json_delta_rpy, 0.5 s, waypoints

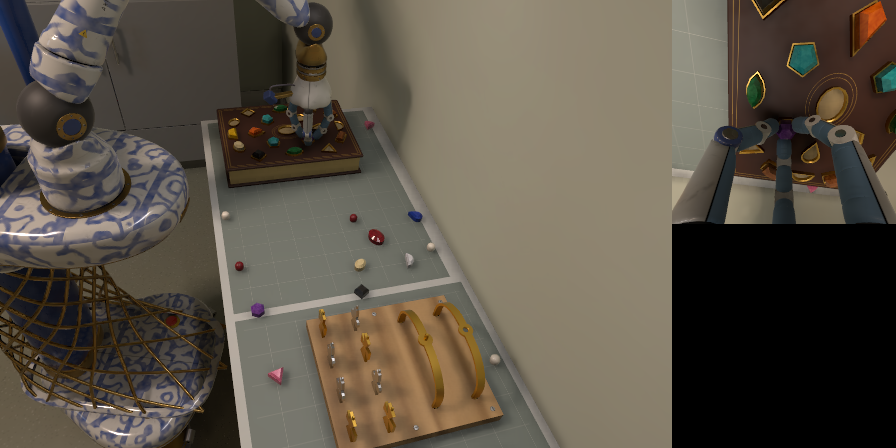R 457 239 69, 0 0 -100, -2 100 0, 18, tips 0 -15 147, 17 10 146, -14 8 147. Base. Camera 545 -653 711, -1 70 -72, 99 8 7

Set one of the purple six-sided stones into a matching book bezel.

{"arm": {"position": {"x": 0.7, "y": -1.7, "z": 7.6}, "grip": 0.18, "thumb": {"thumb_x": 0.0, "thumb_y": -5.9, "thumb_z": 0.0}, "index": {"index_x": 4.7, "index_y": 2.6, "index_z": 0.2}, "middle": {"middle_x": -4.8, "middle_y": 2.8, "middle_z": 0.2}}, "base": {"forward": 0.0, "left": 0.1, "turn_left": 0.0}}
